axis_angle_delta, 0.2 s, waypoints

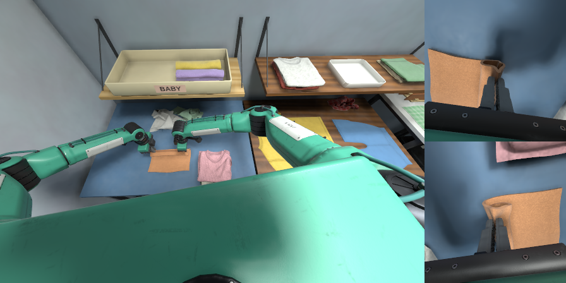R 533 83 47, 3 8 -100, -99 16 -2, 4. L 559 265 46, 1 -8 -100, 99 -15 3, 4. Base. Camera 122 -10 807, 49 -9 -87, -18 -98 0

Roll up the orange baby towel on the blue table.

right position: -1.6 0.0 0.3; rotation: -0.19 -0.98 0.00 9.0; gripper: 0.5
left position: -1.5 0.3 0.4; rotation: -0.19 -0.98 0.05 9.5; gripper: 0.5
base: 0.0 0.0 0.0
